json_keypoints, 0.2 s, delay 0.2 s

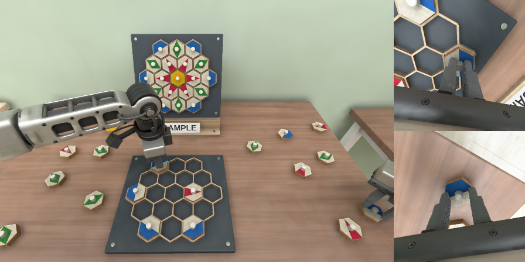R 267 -455 30, 0 0 -100, -82 -57 0, 29. L 446 69 43, 1 0 -100, 99 17 1, 10. Base. Camera 121 -8 478, 71 -7 -70, -9 -100 0
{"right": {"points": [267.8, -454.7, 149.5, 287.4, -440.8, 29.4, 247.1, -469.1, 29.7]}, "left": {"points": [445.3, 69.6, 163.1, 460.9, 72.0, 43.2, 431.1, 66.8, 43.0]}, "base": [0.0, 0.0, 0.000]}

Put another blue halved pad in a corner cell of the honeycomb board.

{"right": {"points": [266.9, -454.4, 146.4, 274.9, -448.8, 26.3, 258.3, -460.6, 26.4]}, "left": {"points": [445.4, 69.7, 159.8, 470.5, 73.6, 39.9, 421.9, 65.2, 39.6]}, "base": [-0.2, 0.0, 0.000]}
